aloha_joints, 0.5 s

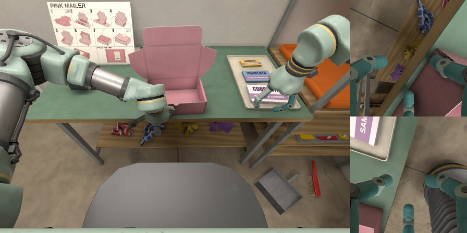R joints 99 61 -96 110 -121 102 30, 477 -326 125, 11 3 -99, -97 22 -10, 55, tips 0 -35 147, 30 18 147, -31 18 147. L joints 96 21 -114 118 -144 86 140, 478 65 21, 37 1 -93, 46 87 19, 69, tips 0 43 147, 37 -22 147, -37 -21 147. Torso joints 263. Base. Head 0 52. Camera 101 -2 531, 61 0 -79, 0 -100 0
[1.669, 0.366, -1.998, 2.067, -2.515, 1.506, 2.451, 0.49, 0.000, 0.043, 0.147, 0.037, -0.022, 0.147, -0.037, -0.021, 0.147, 1.733, 1.064, -1.675, 1.924, -2.110, 1.785, 0.518, 0.38, 0.000, -0.035, 0.147, 0.030, 0.018, 0.147, -0.031, 0.018, 0.147, 0.263, 0.000, 0.000, 0.000, 0.000, 0.908]

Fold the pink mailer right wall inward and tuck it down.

[1.717, 0.463, -1.991, 2.131, -2.480, 1.500, 2.390, 0.44, 0.000, 0.039, 0.146, 0.032, -0.019, 0.146, -0.032, -0.019, 0.146, 1.733, 1.065, -1.675, 1.926, -2.110, 1.786, 0.520, 0.39, 0.000, -0.035, 0.147, 0.031, 0.018, 0.147, -0.030, 0.017, 0.147, 0.263, 0.000, 0.000, 0.000, 0.000, 0.908]
